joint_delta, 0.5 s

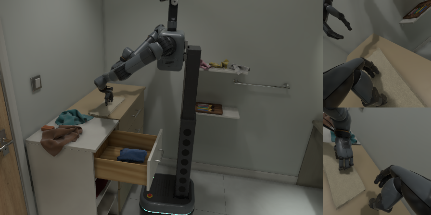R joints 51 92 -85 126 37 -30 58, 500 -269 1142, -5 -1 -100, 94 34 -5, 41, tips 17 18 124, 26 76 125, 6 76 125, -15 76 121. L joints 53 25 -75 74 92 -44 -54, 517 -51 990, 1 -1 -100, 12 99 -1, 60, tips 17 -8 124, 27 -85 124, 6 -85 124, -16 -85 121. Torso joints 942. Base. Camera -30 1776 1735, 6 -92 -38, -99 -9 5

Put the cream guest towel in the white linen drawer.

R501501500500503500497499t500500500i500500500r500500500 L498493501487501501492501t500500500i500500500m500500500r500500500 B500500500
